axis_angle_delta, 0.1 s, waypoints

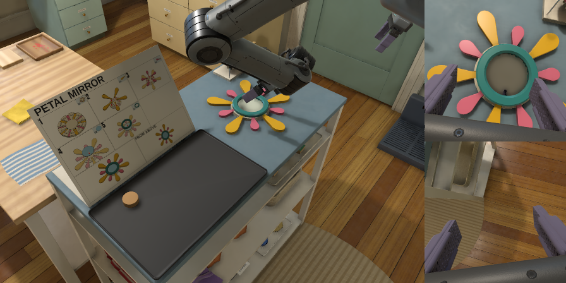R 403 -342 136, 22 29 -93, 74 -67 -3, 94. L 353 224 117, 57 24 -79, 40 -92 1, 94. Base. Camera -431 747 813, 64 -30 -71, -42 -91 0

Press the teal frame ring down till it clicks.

right position: 0.0 0.0 0.0
left position: -1.2 0.4 0.7; rotation: 0.60 0.65 0.46 0.6; gripper: 9.3
base: 0.0 0.0 0.0
